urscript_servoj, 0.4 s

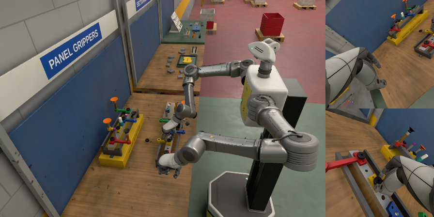R joints 79 26 -99 106 31 -59 91, 582 110 110, 0 1 -100, 88 48 1, 10, tips 16 33 134, 16 71 136, 7 47 71, -11 44 63. L joints 92 117 -101 121 95 -40 11, 503 552 333, 0 0 -100, -98 20 0, 26, tips 14 -21 134, 16 -80 136, 7 -47 80, -11 -44 71. Torso joints 843. Base. Camera 378 1151 1134, 18 -79 -58, -98 -19 -5
servoj([1.3710, 0.4518, -1.7321, 1.8477, 0.5418, -1.0381, 1.5959]) # right
rq_move(230) # right
set_thumb([0.016, 0.033, 0.134]) # right
set_index([0.016, 0.071, 0.136]) # right
set_middle([0.007, 0.047, 0.071]) # right
set_ring([-0.011, 0.044, 0.063]) # right
servoj([1.6104, 2.0442, -1.7554, 2.1144, 1.6561, -0.7052, 0.1878]) # left
rq_move(191) # left
set_thumb([0.014, -0.021, 0.134]) # left
set_index([0.016, -0.080, 0.136]) # left
set_middle([0.007, -0.047, 0.080]) # left
set_ring([-0.011, -0.044, 0.071]) # left
set_torso([0.843])
set_base([0.000, 0.000, 0.0000])

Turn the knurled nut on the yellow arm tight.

servoj([1.3621, 0.4258, -1.7142, 1.8453, 0.5493, -1.1310, 1.6714]) # right
rq_move(255) # right
set_thumb([0.022, 0.082, 0.106]) # right
set_index([0.028, 0.019, 0.103]) # right
set_middle([0.007, 0.047, 0.068]) # right
set_ring([-0.011, 0.046, 0.060]) # right
servoj([1.6098, 2.0427, -1.7566, 2.1111, 1.6590, -0.7039, 0.1843]) # left
rq_move(190) # left
set_base([0.000, 0.000, 0.0003])
